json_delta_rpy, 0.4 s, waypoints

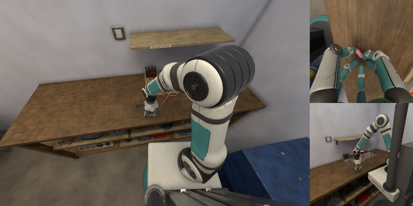R 417 198 37, 2 -2 -100, 71 -71 3, 39, tips 0 -36 146, 17 -6 147, 13 19 147, -13 19 147, -18 -6 147. Base. Camera 14 186 723, 58 -2 -81, -3 -100 0

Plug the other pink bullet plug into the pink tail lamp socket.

{"arm": {"position": {"x": -0.4, "y": 0.2, "z": -15.9}, "rotation": {"roll": 0.0, "pitch": -0.1, "yaw": -0.1}, "grip": 0.24, "thumb": {"thumb_x": 0.0, "thumb_y": 0.1, "thumb_z": 0.0}, "index": {"index_x": -0.2, "index_y": -0.1, "index_z": 0.0}, "middle": {"middle_x": -0.1, "middle_y": -0.3, "middle_z": -0.2}, "ring": {"ring_x": -0.2, "ring_y": 0.4, "ring_z": 0.0}, "little": {"little_x": 0.2, "little_y": -0.1, "little_z": 0.0}}, "base": {"forward": -0.1, "left": 0.7, "turn_left": 0.0}}
